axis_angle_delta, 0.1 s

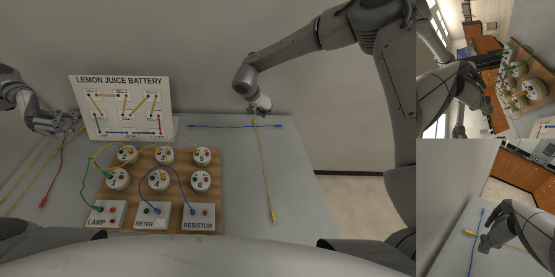R 659 -204 106, 24 5 -97, -10 -99 -8, 10, tips 17 32 122, 18 70 124, 7 47 80, -11 43 71. L 436 453 241, 15 -85 -50, 98 18 0, 10, tips 17 -32 122, 18 -70 124, 7 -47 80, -11 -43 72. Base. Camera 129 5 616, 59 2 -81, 4 -100 0

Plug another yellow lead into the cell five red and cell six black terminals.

right position: 0.8 -2.0 -3.1; rotation: -0.54 -0.49 0.69 7.3; gripper: 1.0; thumb: 0.0 0.0 0.0; index: 0.0 0.0 0.0; middle: 0.0 0.0 0.0; ring: 0.0 0.0 0.0
left position: 0.0 0.0 0.0; gripper: 1.1; thumb: 0.0 0.0 0.0; index: 0.0 0.0 0.0; middle: 0.0 0.0 0.0; ring: 0.0 0.0 0.0
base: 0.0 0.0 0.0
